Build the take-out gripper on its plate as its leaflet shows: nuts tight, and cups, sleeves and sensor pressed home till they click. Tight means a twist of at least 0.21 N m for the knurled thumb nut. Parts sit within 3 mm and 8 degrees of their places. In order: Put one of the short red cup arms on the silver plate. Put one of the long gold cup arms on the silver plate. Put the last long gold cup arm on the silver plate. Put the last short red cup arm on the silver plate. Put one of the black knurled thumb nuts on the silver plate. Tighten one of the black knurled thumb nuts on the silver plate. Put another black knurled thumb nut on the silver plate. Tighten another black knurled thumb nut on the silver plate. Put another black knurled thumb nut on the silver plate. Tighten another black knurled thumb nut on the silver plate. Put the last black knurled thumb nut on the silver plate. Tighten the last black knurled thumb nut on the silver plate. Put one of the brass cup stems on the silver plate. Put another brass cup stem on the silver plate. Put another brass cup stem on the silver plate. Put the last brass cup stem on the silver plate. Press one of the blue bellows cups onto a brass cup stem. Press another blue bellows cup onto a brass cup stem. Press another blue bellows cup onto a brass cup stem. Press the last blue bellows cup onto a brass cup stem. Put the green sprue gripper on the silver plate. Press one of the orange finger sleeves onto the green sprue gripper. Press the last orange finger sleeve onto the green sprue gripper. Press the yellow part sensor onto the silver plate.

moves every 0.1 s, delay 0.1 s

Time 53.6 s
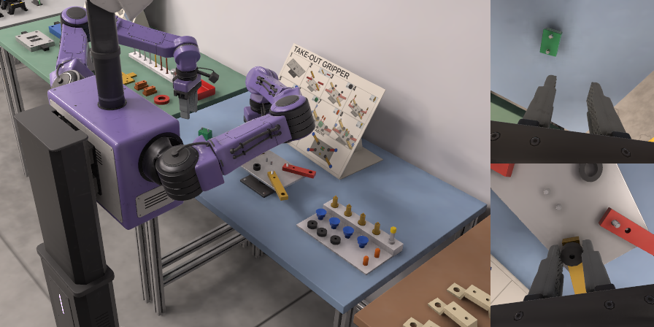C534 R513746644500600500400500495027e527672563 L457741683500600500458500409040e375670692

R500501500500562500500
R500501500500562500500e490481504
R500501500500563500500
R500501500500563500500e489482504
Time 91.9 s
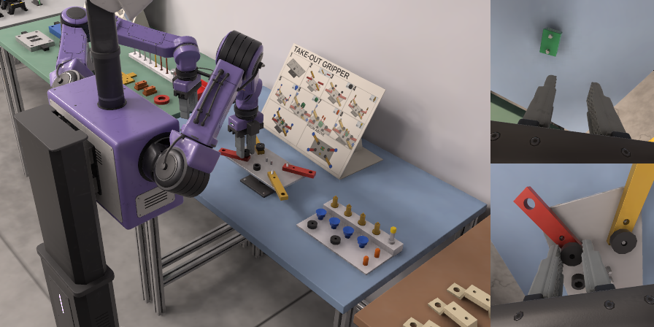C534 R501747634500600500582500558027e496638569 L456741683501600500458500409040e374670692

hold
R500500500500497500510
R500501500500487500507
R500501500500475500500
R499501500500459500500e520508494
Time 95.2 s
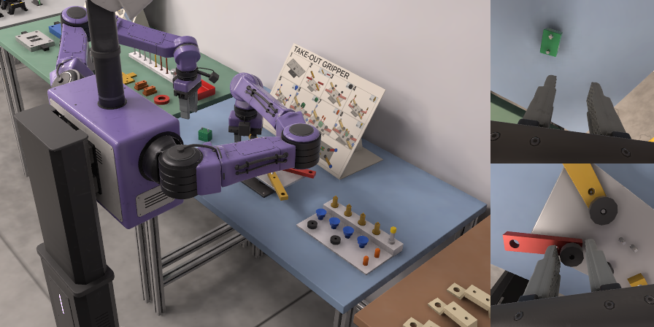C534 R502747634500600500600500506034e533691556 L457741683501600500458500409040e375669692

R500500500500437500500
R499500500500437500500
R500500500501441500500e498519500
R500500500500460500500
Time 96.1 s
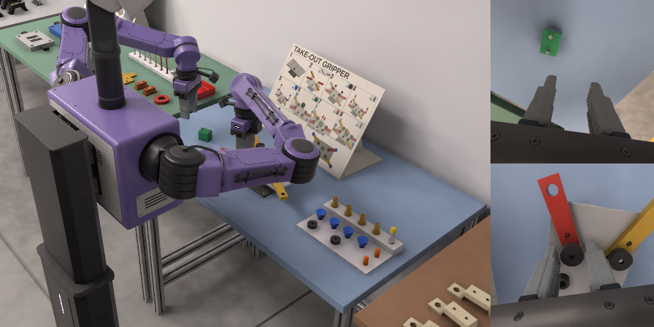C534 R501747634500600500551500586034e532700556 L457741683500600500458500409040e374670692

R500500500500525500500
R500500500500541500500e501488501
R500500500500553500500
R500500500500560500500e501484500
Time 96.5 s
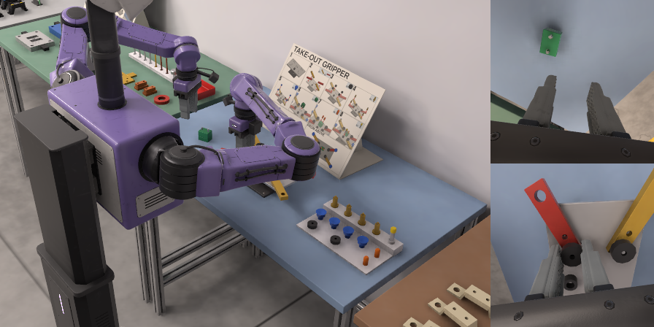C534 R501747634500600500579500562025e532696556 L457741683500600500458500409040e375670692

R500500500500562500500
R500500500500562500500
R500500500500562500500e500481500
R500500500500562500500
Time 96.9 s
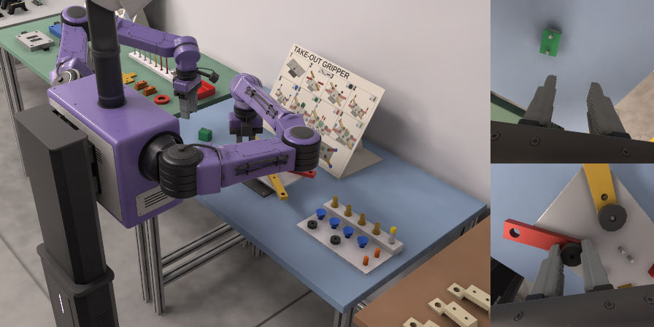C534 R501747634500600500599500487025e533688556 L457741683500600500458500409040e375669692

R500500500500562500500e498483502
R500500500500563500500
R500500500500563500500e497479501
R500500500500562500500
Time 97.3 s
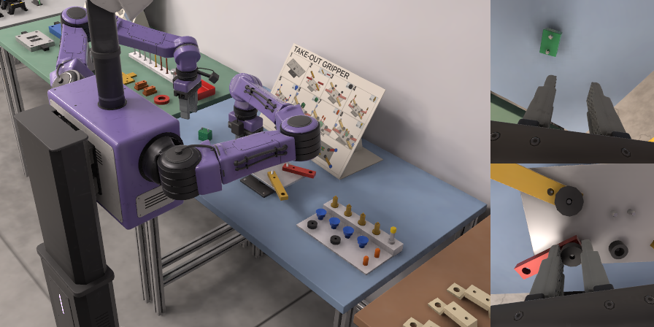C534 R501747634500600500559500419025e532681557 L457741683500600500458500409040e375670692

R500500500500562500500e496481501
R500500500500562500500
R500500500500562500500e494481503
R500500500500562500500
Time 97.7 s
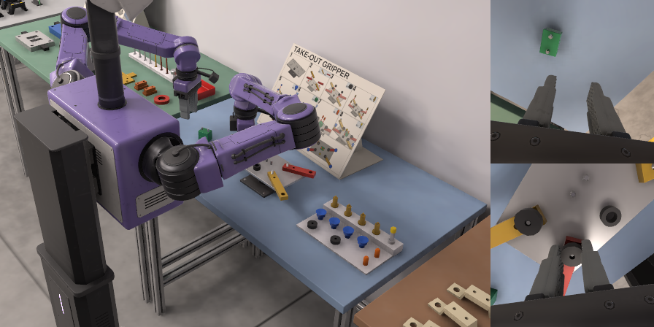C534 R501747634500600500482500402025e530673557 L457741683500600500458500409040e375670692

R500500500500563500500e493480502
R500500500500563500500
R500500500500562501500e491480503
R500500500500562500500
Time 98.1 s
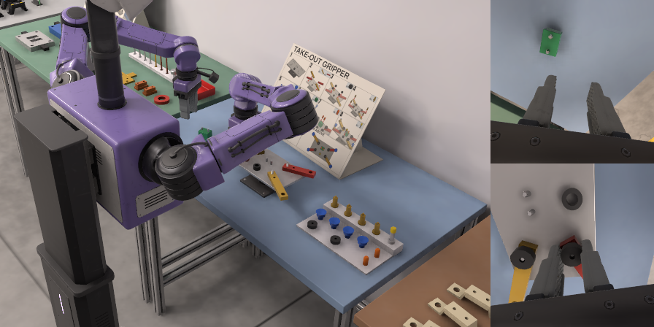C534 R501747634500600500416500445025e527665559 L457741683500600500458500409040e375670692

R500500500500562500500e488479504
R500500500500562500500
R500500500500562500500e486479504
R500500500500563500500
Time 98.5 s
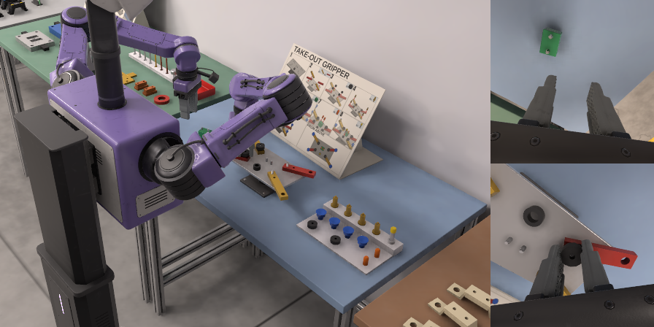C534 R501747634500600500403500523025e522657561 L457741683500600500458500409040e375670692

R500500500500563500500e482479505
R500500500500562500500
R500500500500562500500e479480506
R500500500500562500500
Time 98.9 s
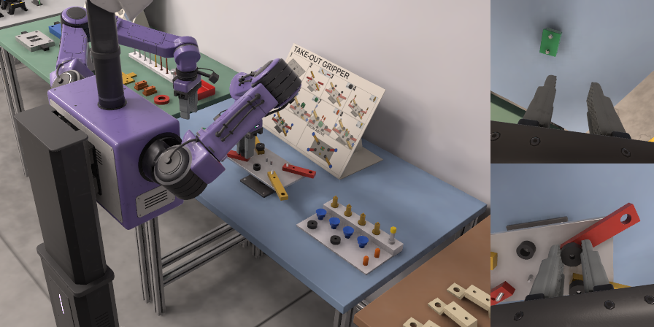C534 R501747634500600500449500586025e514649563 L457741683500600500458500409040e375670692

R500500500500562500500e475480508
R500500500500562500500
R500500500500562499500e473484509
R500500500500562499500
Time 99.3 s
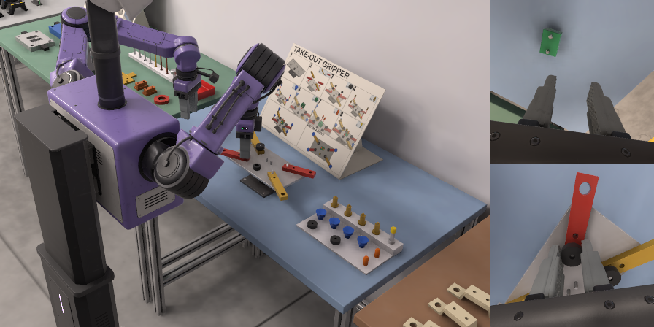C534 R501747634499600500528500596025e504642567 L457741683500600500458500409040e375670692

R500500500500559499500
R500500500500540499500
hold
R500500500500504499500
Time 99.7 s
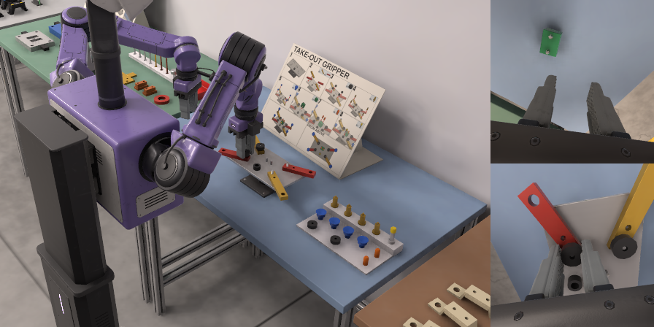C534 R501747634500600500580500560025e497638569 L457741683500600500458500409040e375670692

hold
hold
R500500500500488500510
R500500500500475500509
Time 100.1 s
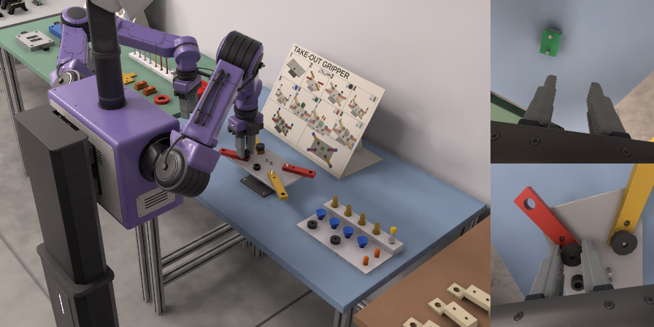C534 R501747634500600500580500560025e497639569 L457741683500600500458500409040e375670692

R500500500500459500500
R500500500500447499500
R501500500500440499500e527513491
R500500500500438500500
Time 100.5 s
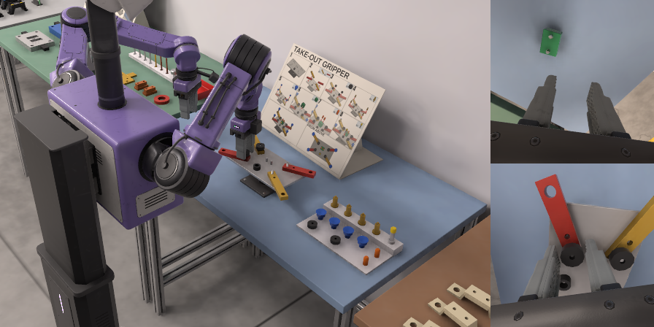C534 R501747634500600500537500593034e504642567 L457741683500600500458500409040e374670692

R500500500500438500500
R501500499500438500500e527520490
R500500499500438500500
R500500500500438500500e525524492
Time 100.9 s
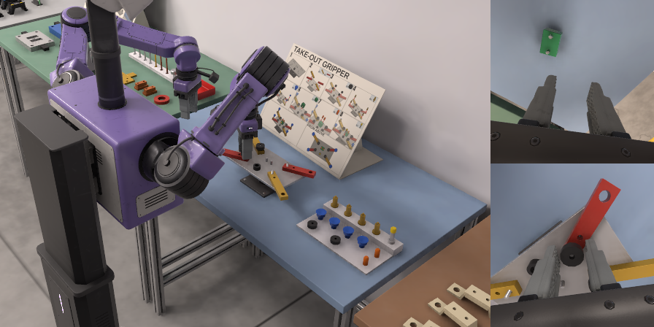C534 R501747634500600500458500591034e514649563 L457741683501600500458500409040e374670692

R500500500500438500500
R500500500500438500500e520524494
R500500500500438500500
R500500500500438500500e517524495
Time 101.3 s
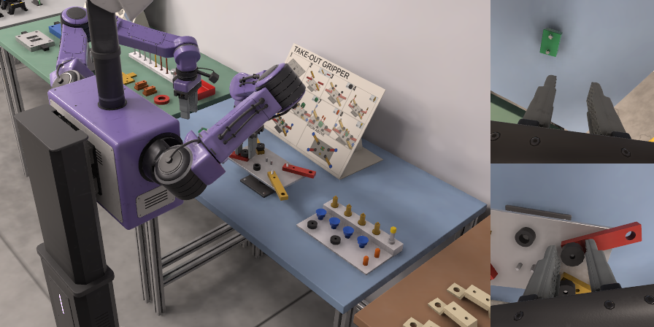C534 R501747634500600500405500532034e522657560 L457741683501600500458500409040e374670692

R500500500500438500500
R500500500500438500500e513523496
R500501500500438500500
R500500500500438500500e510522497
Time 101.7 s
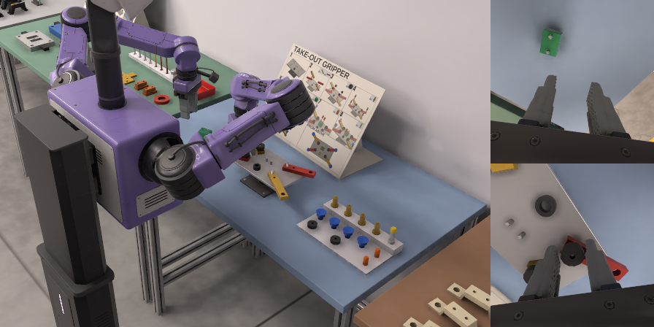C534 R501747634500600500411500454034e527666558 L457741683500600500458500409040e374670692

R500500500500437500500e510524497
R500500499500437500500
R500501499500438500500e507522498
R500500500500438499500
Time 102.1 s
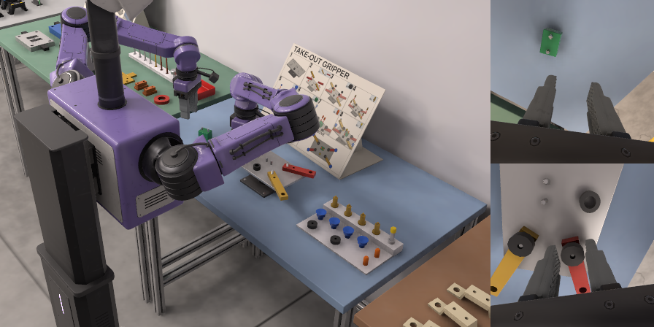C534 R502747634500600500473499404034e530674557 L457741683500600500458500409040e374670692

R500500500500438500500e505522499
R500500500500437500500
R500501500500438500500e504523499
R500500500501438500500
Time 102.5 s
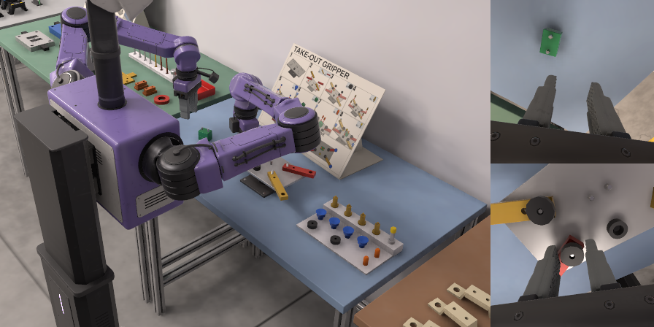C534 R502747634500600499551499414034e532682557 L457741683500600500458500409040e374670692

R500500500501438500500e503520497
R500500500500438500500
R499500500500438500500e501520500
R499500500500437500500
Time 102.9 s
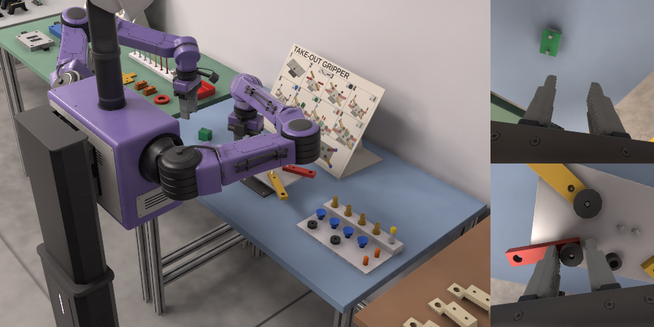C534 R502747634500600500597500477034e533689556 L457741683500600500458500409040e374670692

R500500500500437500500e500523499
R500500500500441500500
R500500500500460500500
hold
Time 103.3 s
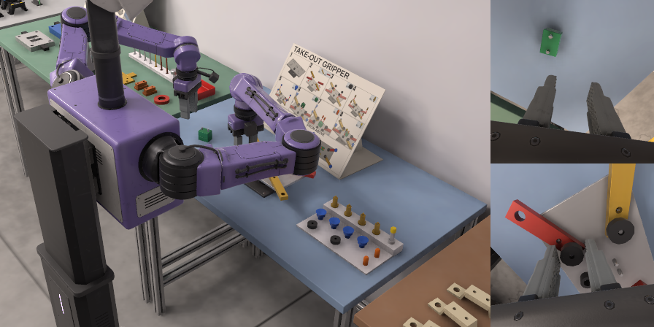C534 R501747634500600500585500552034e532696556 L457741683500600500458500409040e375669692

hold
hold
R500500500500512500466
R500500500500525500500e501493499
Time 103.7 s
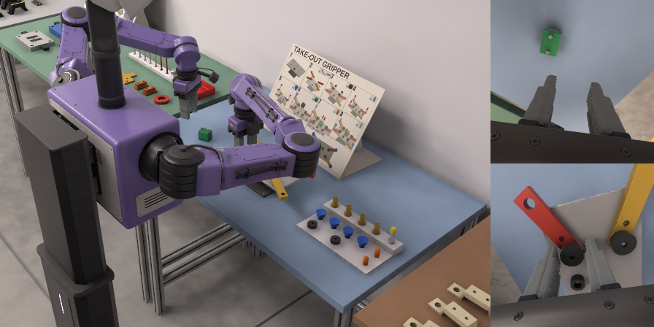C534 R501747634500600500581500559029e532695556 L457741683500600500458500409040e375669692

R500500500500541500500
R500500500500553500500e501485500
R500500500500560500500
R500500500500562500500e500481499
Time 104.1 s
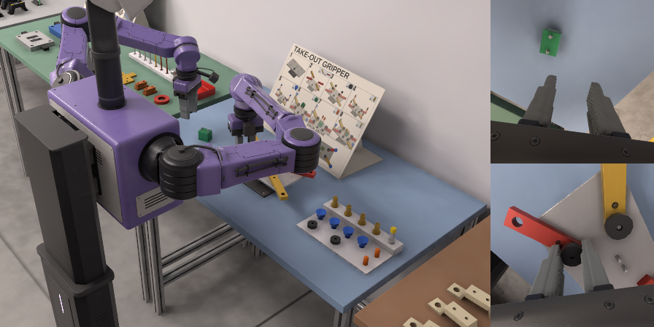C534 R501747634500600500600500508025e533690556 L457741683500600500458500409040e374670692

R500500500500562500500
R500500500500562500500e498482502
R500500500500563500500
R500500500500563500500e498481499
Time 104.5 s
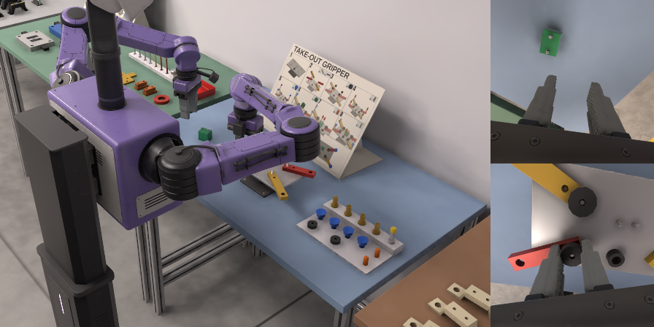C534 R501747634500600500575500433025e532682557 L457741683500600500458500409040e375669692

R500500500500563500500
R500500500500562500500e496482501
R500500500500562500500
R500500500500562500500e495481501
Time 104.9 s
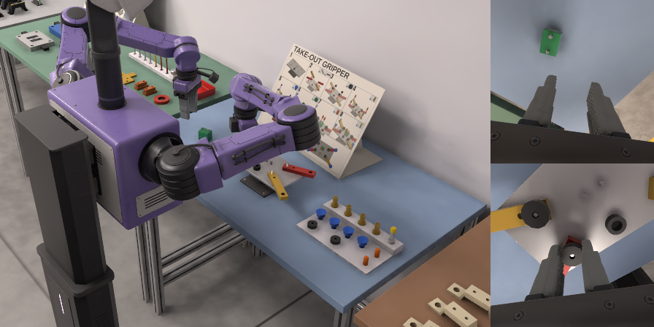C534 R501747634500600500503500400025e530675557 L457741683500600500458500409040e375670692

R500500500500562500500
R500500500500563500500e493480502
R500500500500563500500
R500500500500563500500e490479503
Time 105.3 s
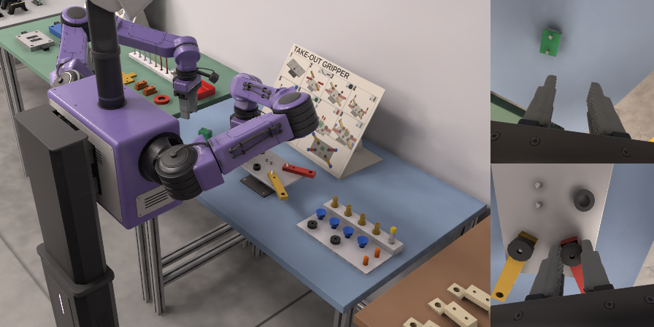C534 R501747634500600500429500429025e528667558 L457741683500600500458500409040e375669692

R500500500500562500500
R500500500500562500500e487479505
R500500500500562500500
R500500500500562500500e485479505
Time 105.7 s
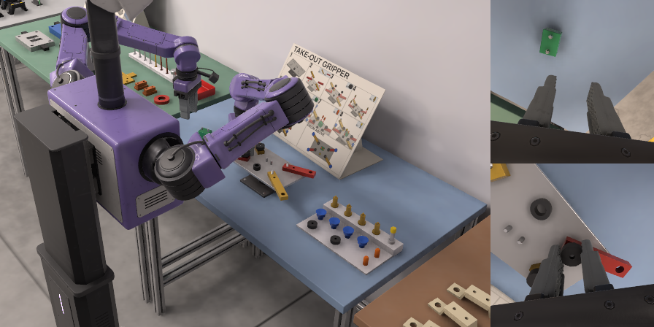C534 R501747634500600500400500502025e523659560 L457741683500600500458500409040e375670692

R500500500500562500500
R500500500500563500500e482480507
R500500500500563500500
R500500500500562500500
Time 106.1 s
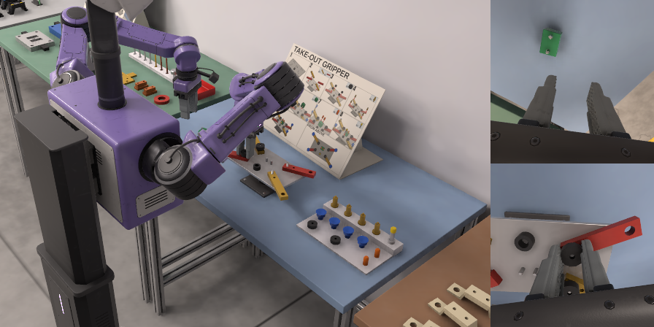C534 R501747634500600500433500574025e516650563 L457741683500600500458500409040e375670692

R500500500500562500500e476480508
R500500500500562500500
R500500500500562500500
R500500500500562500500e472484510
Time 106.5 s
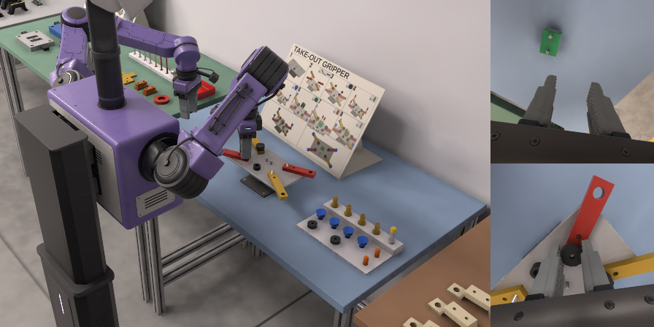C534 R501747634500600500507500600025e506643566 L457741683500600500458500409040e375670692

R500500500500562500500
R500500500499559500500
R500500500499540500500
R500500500500519500500
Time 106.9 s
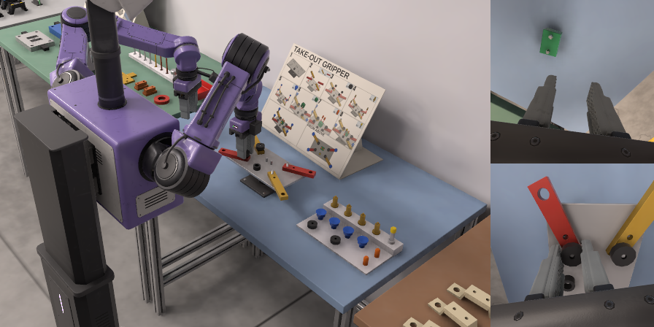C534 R501747634500600500575500566025e496638570 L457741683500600500458500409040e375670692

hold
hold
hold
R500500500500488500510e509504497
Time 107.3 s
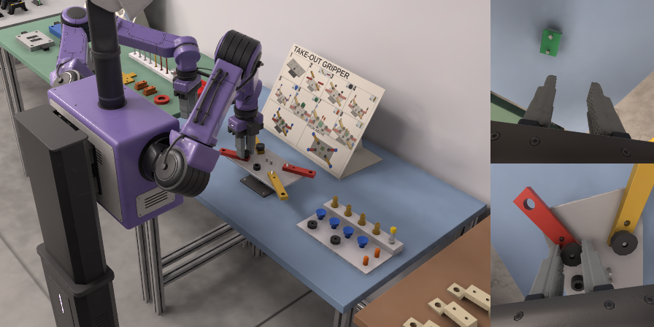C534 R501747634500600500581500559025e496638570 L457741683500600500458500409040e375670692

R500500500500475500509
R501500500500459500500
R500500499500447500500e526512492
R500500500500440500500
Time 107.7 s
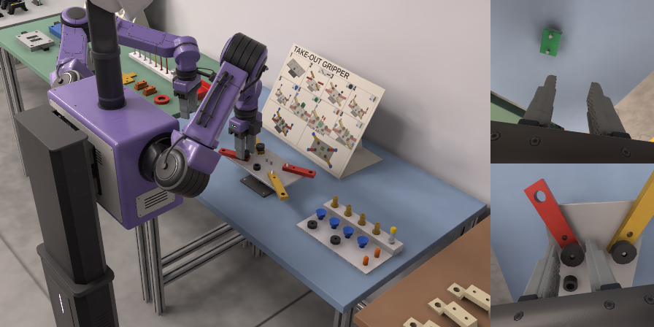C534 R502747634500600500554500584034e502641568 L457741683500600500458500409040e374670692

R500500500500438500500e530517490
R501500500500438500500
R500500500500438500500e527521491
R500500500500438500500
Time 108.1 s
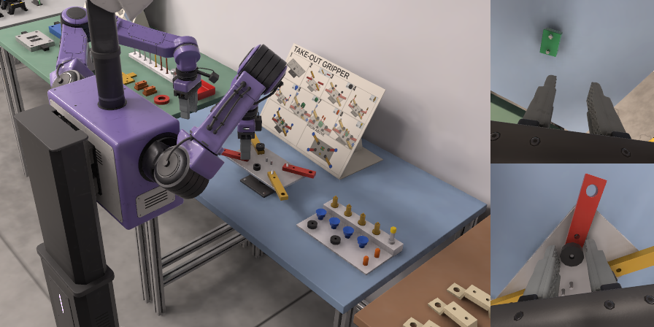C534 R502747634500600500477500597034e513648564 L457741683501600500458500409040e374670692

R500500500500438500500e524523492
R500500499500438500500
R500501499500438500500e520523494
R500501500500438500500
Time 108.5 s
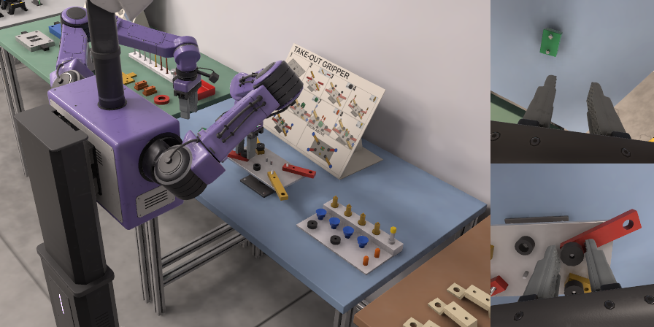C534 R501747634500600500414500551034e521656561 L457741683501600500458500409040e374670692

R500500500500438500500e516524495
R500500500500438500500
R500500500500438500500e513524495
R500500500500437500500
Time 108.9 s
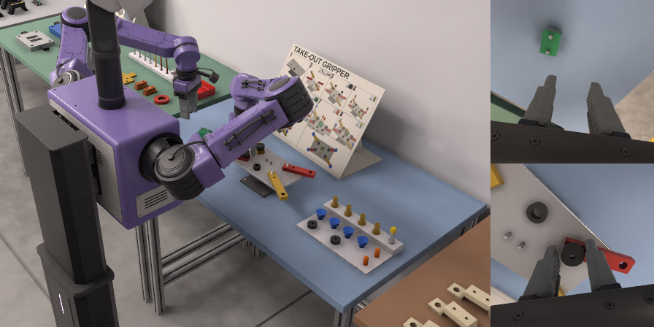C534 R502747634500600500404500473034e526664559 L457741683500600500458500409040e374670692

R500500500500437500500e510523497
R500500500500438500500
R500501500500438500500e508522498
R500500500500438500500
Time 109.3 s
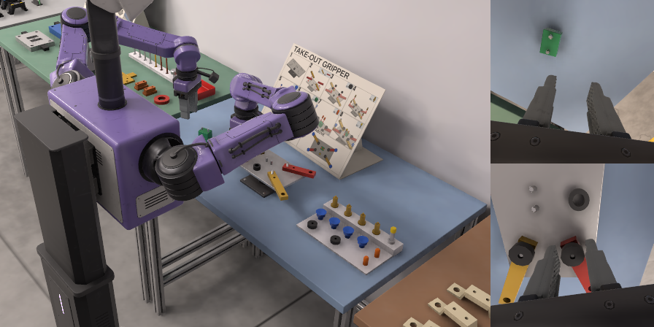C534 R502747634500600500454500411034e530672558 L457741683501600500458500409040e374670692

R500500499500438500500e507521496
R500500499501438500500
R499501500501438500500e505523498
R500500500500437500500
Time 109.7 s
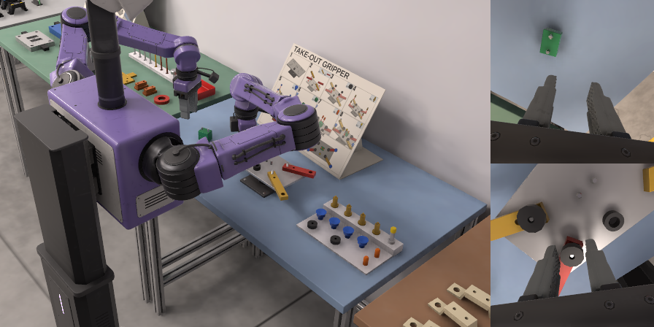C534 R502747634500600500532500405034e532680557 L457741683500600500458500409040e374670692

R500500500500437500500e503522499
R500500500500438500500
R500500500500438500500e502520498
R500500500500438500500
